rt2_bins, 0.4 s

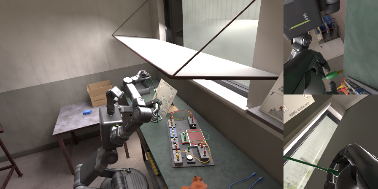R 426 -25 552, 99 -14 0, 14 99 0, 1, tips 17 35 106, 19 56 108, 7 46 62, -10 44 56, -22 42 51. L 448 -20 108, 17 -89 -41, 98 18 0, 14, tips 17 -27 106, 17 -67 108, 6 -43 74, -10 -40 67, -21 -39 60. Base. Camera 39 -1288 1025, 20 88 -42, 95 -28 -13

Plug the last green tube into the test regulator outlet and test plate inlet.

0 128 128 128 128 128 128 255 128 128 128 128 128 128 128 128 128 128 128 128 128 128 128 129 120 128 128 128 128 240 129 123 128 129 133 128 128 128 128 128 128 128 128 128 128 128 128 128
